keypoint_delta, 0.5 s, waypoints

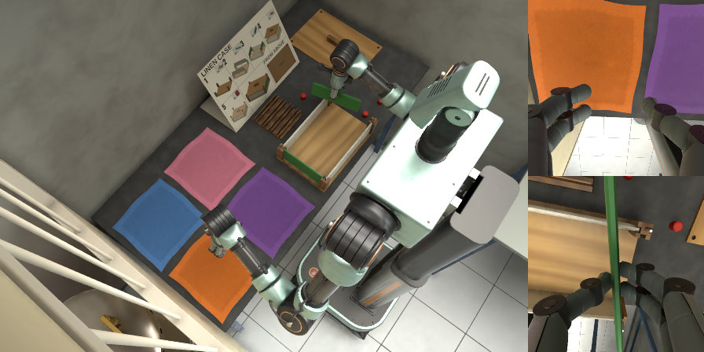R 227 1372 876, 3 100 6, 43 -6 90, 2, tips 0 -10 145, 12 9 146, -12 9 146. L -147 1381 337, 0 100 0, 62 1 78, 50, tips 0 34 145, 12 -33 147, -12 -33 146. Base. Camera 2368, -2 93 38, 100 2 0

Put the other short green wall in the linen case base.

R567509501502500505505501492t500524486i500482491m500482491 L500500500503500504497500496t500500500i500500500m500500500 B500500500
